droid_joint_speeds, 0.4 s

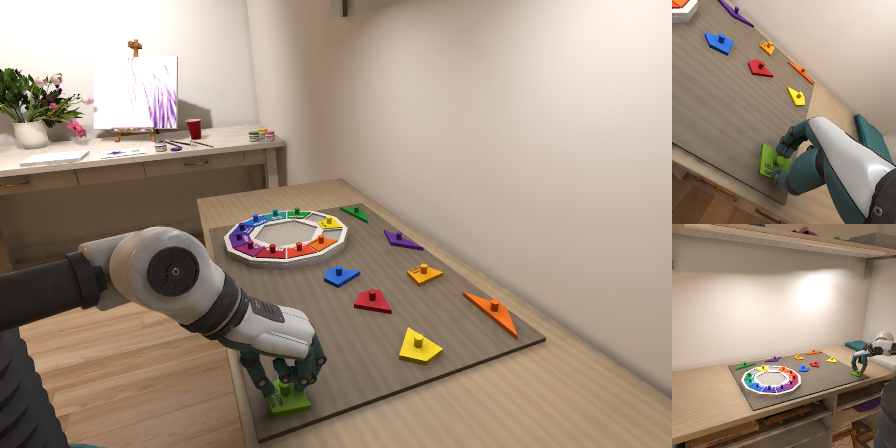R joints -6 45 95 28 -53 28, 427 -493 38, 0 1 -100, 95 -31 0, 22, tips 15 28 125, 24 65 125, 6 65 125, -10 41 65, -22 39 59. Torso joints 357. Base. Camera 250 -825 407, 58 71 -39, 77 -64 -3

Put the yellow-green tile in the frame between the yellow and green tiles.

[0.02, -0.03, -0.04, -0.01, 0.01, -0.03, 0.94, 0.000, 0.017, 0.000, 0.000, -0.013, 0.000, 0.000, -0.017, 0.000, 0.000, 0.000, 0.000, 0.000, 0.000, 0.000, 0.000, 0.000, 0.000, 0.000]
